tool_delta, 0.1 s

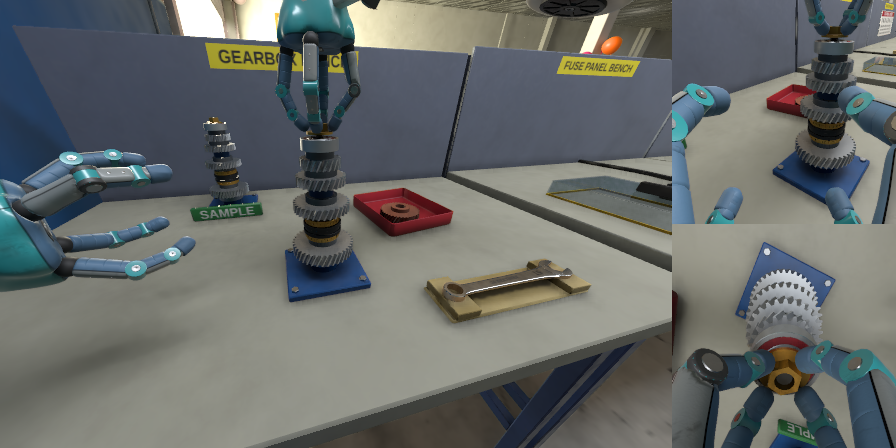R -22 17 320, 0 100 -1, -100 0 9, 23, tips 0 -17 123, 19 0 123, 0 19 123, -19 0 123. L -188 90 218, 62 1 79, 57 -70 -44, 90, tips 0 52 123, 51 0 123, 0 -51 124, -51 0 123. Base. Camera 260, 0 46 89, 100 0 0

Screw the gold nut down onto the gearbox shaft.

R500500500500500505494t500501500i499500500m500496500r504500500 L500500500500500500501t500500500i500500500m500500500r500500500 B500500500
